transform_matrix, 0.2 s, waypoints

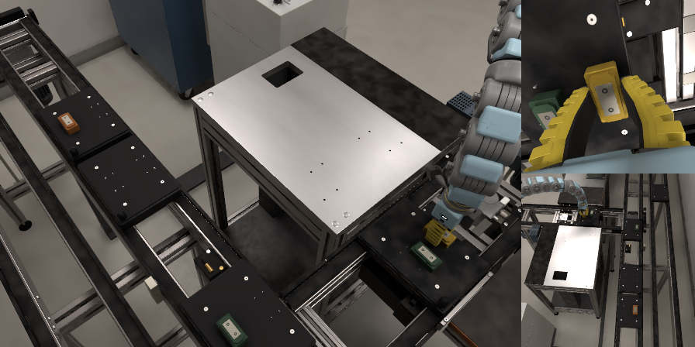R 719 121 906, 0 0 -100, -100 0 0, 29. Base. Camera 1352 268 1800, -38 -48 -79, -77 64 -1
matrix: 0.003 -1.000 0.000 0.719 -1.000 -0.003 0.003 0.121 -0.003 0.000 -1.000 0.906; gripper: 0.029
base: 0.000 0.000 0.000

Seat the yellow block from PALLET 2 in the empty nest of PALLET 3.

matrix: 0.002 -1.000 -0.002 0.718 -1.000 -0.002 0.001 0.121 -0.001 0.002 -1.000 0.910; gripper: 0.005
